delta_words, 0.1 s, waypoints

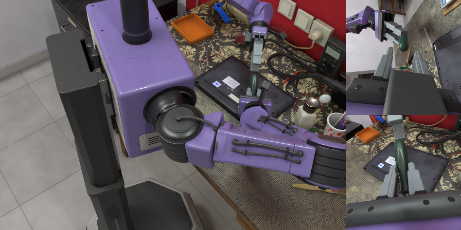R 257 922 835, 15 40 91, 99 0 -16, 21. L 273 893 939, -15 33 -93, 5 95 32, 40. Base. Camera 1096, 0 78 63, 100 1 0

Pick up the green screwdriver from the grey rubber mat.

R right 0 tipaway 0 close 21 L left 12 down 24 near 64 tipaway 0 B500500499
